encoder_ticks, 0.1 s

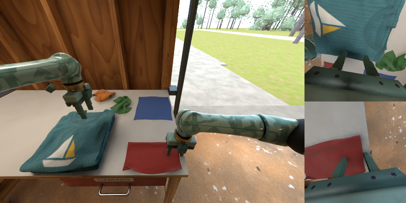R joints 89 35 -95 110 105 -91 -77, 450 -105 836, 1 11 -99, 0 -99 -11, 52. L joints 118 46 -107 85 135 -105 -20, 562 301 990, 0 0 -100, 100 1 0, 52. Torso joints 267. Base. Head 0 36. Camera 184 0 1318, 81 0 -58, 0 -100 0
3059,2446,969,3296,3244,1013,1168,52,3392,2576,829,3015,3589,850,1821,52,267,0,0,2048,2048,2452

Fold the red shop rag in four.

3054,2442,969,3291,3240,1016,1166,50,3391,2575,829,3012,3590,850,1820,52,267,0,0,2048,2048,2452
